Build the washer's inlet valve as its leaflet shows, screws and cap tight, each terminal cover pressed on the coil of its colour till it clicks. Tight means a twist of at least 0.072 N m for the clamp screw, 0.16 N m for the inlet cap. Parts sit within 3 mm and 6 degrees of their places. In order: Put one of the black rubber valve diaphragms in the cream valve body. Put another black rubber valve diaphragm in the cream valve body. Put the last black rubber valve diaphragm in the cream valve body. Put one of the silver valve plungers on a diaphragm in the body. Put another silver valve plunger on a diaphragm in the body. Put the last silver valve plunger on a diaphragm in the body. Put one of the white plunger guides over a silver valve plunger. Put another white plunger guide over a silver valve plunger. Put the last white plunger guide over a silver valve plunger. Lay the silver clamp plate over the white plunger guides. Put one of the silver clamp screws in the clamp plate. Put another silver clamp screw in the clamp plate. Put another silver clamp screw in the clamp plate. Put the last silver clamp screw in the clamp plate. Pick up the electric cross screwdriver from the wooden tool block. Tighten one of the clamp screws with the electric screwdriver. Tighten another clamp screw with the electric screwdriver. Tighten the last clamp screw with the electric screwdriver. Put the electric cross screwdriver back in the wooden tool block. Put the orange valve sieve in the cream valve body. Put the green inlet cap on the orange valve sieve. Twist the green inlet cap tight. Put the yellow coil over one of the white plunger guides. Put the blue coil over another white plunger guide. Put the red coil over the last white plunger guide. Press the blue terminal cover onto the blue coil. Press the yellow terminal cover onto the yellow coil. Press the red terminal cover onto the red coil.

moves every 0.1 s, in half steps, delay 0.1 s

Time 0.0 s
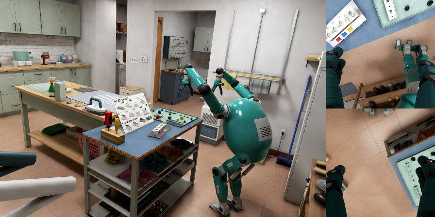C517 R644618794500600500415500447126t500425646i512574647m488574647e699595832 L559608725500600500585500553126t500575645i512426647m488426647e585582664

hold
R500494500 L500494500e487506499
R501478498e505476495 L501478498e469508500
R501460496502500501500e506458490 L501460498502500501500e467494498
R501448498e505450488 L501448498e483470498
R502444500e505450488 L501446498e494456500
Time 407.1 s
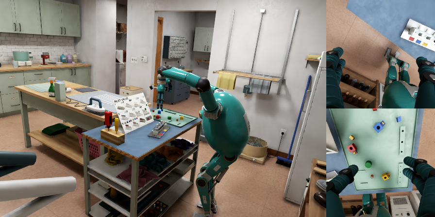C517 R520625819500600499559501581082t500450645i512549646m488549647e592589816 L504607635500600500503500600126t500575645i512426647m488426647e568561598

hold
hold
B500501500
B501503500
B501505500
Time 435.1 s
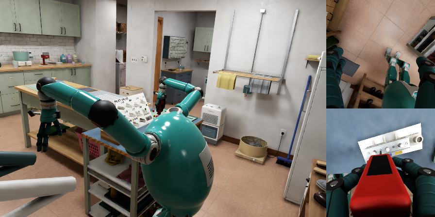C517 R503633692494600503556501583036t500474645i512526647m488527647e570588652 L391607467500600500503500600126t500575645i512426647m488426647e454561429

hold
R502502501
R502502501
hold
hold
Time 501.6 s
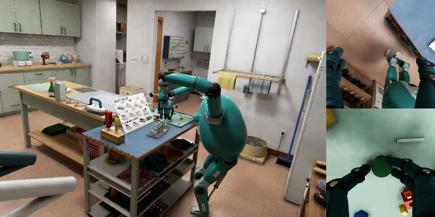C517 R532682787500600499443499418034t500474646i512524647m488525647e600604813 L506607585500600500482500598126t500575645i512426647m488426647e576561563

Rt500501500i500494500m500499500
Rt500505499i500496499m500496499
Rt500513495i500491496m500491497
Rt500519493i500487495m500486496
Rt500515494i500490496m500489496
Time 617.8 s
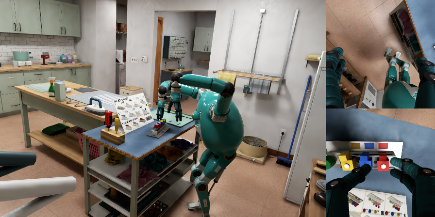C517 R507652685500600501469501405033t500474645i512525646m488525646e521597758 L525607579500600500461500592126t500575645i512426647m488426647e599560571

R500510500t500513497i500490498m500490498
Rt500497502i500501501m500501501
Rt500507498i500494499m500494499
R500502500t500494503i500503502m500503502
R500514500
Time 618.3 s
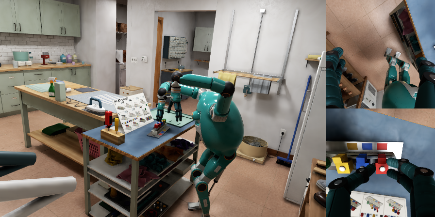C517 R507655685500600500469500405018t500483644i512518645m488518645e521599759 L525607579500600500462500592126t500575645i512426647m488426647e599560571

R501528497500502500500t500494502m500504501
R501534497
R500532500i500501500
R500518500
hold
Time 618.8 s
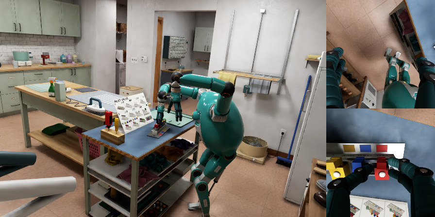C517 R507662684500600500468500405026t500478646i512521647m488521646e520602759 L525607579500600500462500592126t500575645i512426647m488426647e599560571

R500500500
hold
Rt500508500i500492500m500492500
hold
hold
hold
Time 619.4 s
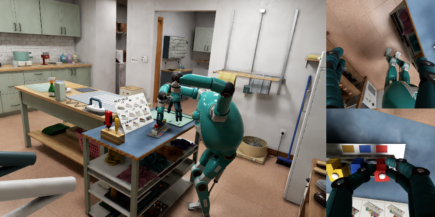C517 R507662684500600500468499405014t500484646i512516647m488516647e520603759 L525607579500600500462500592126t500575645i512426647m488426647e599560571

Rt500504499i500495499m500495500
Rt500505498i500493498m500493499
Rt500507498i500491498m500492499
Rt500508497i500491497m500491497
Rt500509496i500490496m500491496
Rt500510496m500491495
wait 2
Rt500502500i500501500m500501500
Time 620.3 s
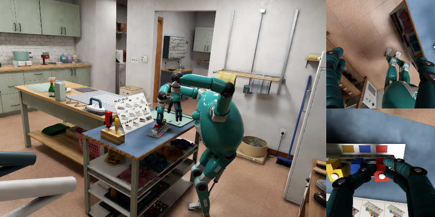C517 R507662684500600500468500405011t500485646i512513647m488513646e520603759 L525607579500600500462500592126t500575645i512426647m488426647e599560571

Rt500503499
R500500500500504500500t500504499m500500501
R499500498500506500500t500506498i500499499m500497500
R499500496500506500500t500507497i500497498m500495499
R499500496500506500500i500494498m500493498
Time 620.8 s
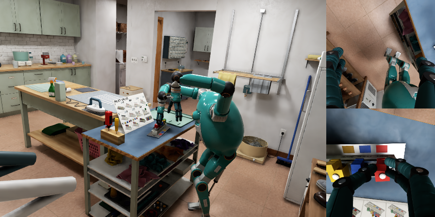C517 R507662684500600500466500406013t500485646i512515647m488515648e520603759 L525607579500600500462500592126t500575645i512426647m488426647e599560571

R499500498500506500500
hold
hold
hold
R500504500
R500508500
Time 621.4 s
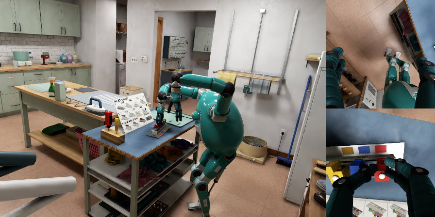C517 R507662684500600500463500407011t500486645i512514647m488514648e520603758 L525607579500600500462500592126t500575645i512426647m488426647e599560571

Rt500501500i500498500m500498499
Ri500497500m500497498
Rt500502500
Rt500504499i500495499m500496497
Rt500494500i500503500m500503499
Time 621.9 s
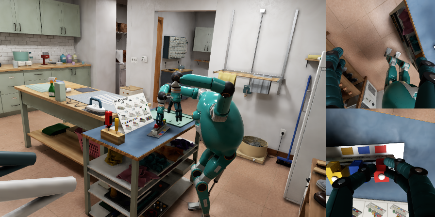C517 R507663684500600499463499407012t500484646i512514647m488514646e520603758 L525607579500600500462500592126t500575645i512426647m488426647e599560571

Rt500489499i500508500m500508499
Rt500484498i500513499m500512500
Rt500495499i500507500m500507501
Rt500503500i500501500m500501501
Rt500507501i500497500m500497501
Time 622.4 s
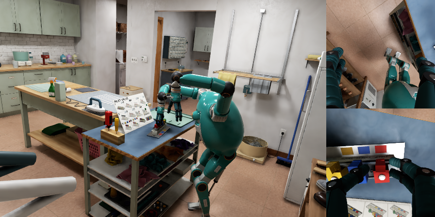C517 R507663684500600500463500407034t500472645i512523647m488523646e520603758 L525607579500600500462500592126t500575645i512426647m488426647e599560571

Rt500505501i500497500
Rt500503500i500498500
Rt500502500
Rm500499500
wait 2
R500470500
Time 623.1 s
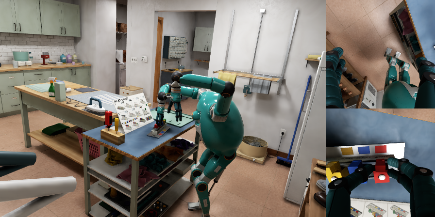C517 R507663684500600500463500407023t500479646i512520647m488520646e520603758 L525607579500600500462500592126t500575645i512426647m488426647e599560571

R501438502
R510414505e508452506
R521408512e512446511
R529416518e514452517
R531428519e514458518
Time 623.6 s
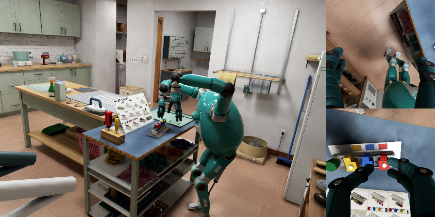C517 R510645686499600499463499407023t500479646i512520647m488520646e522594759 L525607579500600500462500592126t500575645i512426647m488426647e599560571

R526446517
R521458514
R511476507
R503492503
R500500500
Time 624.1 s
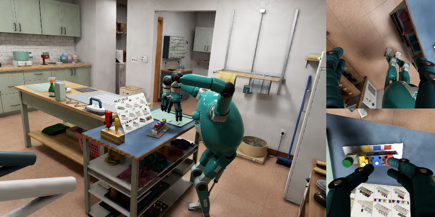C517 R515633689499600500463499407023t500479646i512520647m488520646e525587763 L525607579500600500462500592126t500575645i512426647m488426647e599560571

hold
Rt500496500i500504500m500504500
Rt500487500i500512500m500513500
Rt500480500i500520500m500520500
Rt500477500i500524500m500524500
Rm500517500
